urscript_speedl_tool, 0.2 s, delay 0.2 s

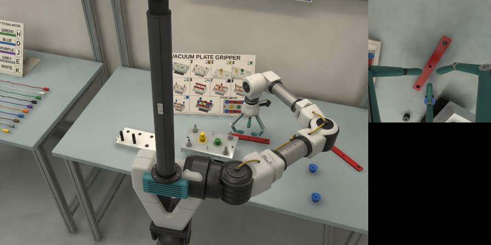R 264 1218 1210, 1 100 0, -26 0 -97, 38, tips 0 -26 168, 22 12 169, -22 12 169. Base. Camera 1246, -2 68 73, 100 2 0

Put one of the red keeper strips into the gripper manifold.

speedl(in_tool([0.001, -0.001, 0.004, 0.00, 0.00, 0.00]), a=5)
rq_move(189)
set_thumb([0.000, 0.000, 0.000])
set_index([0.000, 0.000, 0.000])
set_middle([0.000, 0.000, 0.000])
set_base([0.000, 0.000, 0.00])
